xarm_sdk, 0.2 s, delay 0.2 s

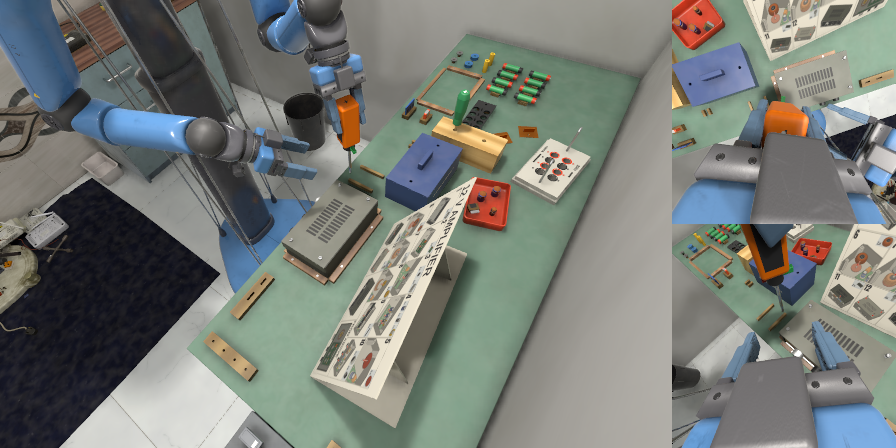R 346 -16 190, 52 63 -57, 77 -63 0, 76. L 418 63 275, 34 -18 -92, -46 -89 0, 46. Base. Camera 785 -396 780, -39 39 -83, 80 59 -9
right.set_servo_cartesian([346.2, -15.8, 190.0, 179.8, -55.1, 50.9])
right.set_gripper_position(689)
left.set_servo_cartesian([418.1, 62.7, 275.1, 179.8, -22.5, -27.5])
left.set_gripper_position(416)
base.move(0.0, 0.0, 0.0)

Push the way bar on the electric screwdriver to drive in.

left.set_servo_cartesian([394.9, 34.0, 266.8, 180.0, -22.4, -38.8])
left.set_gripper_position(331)
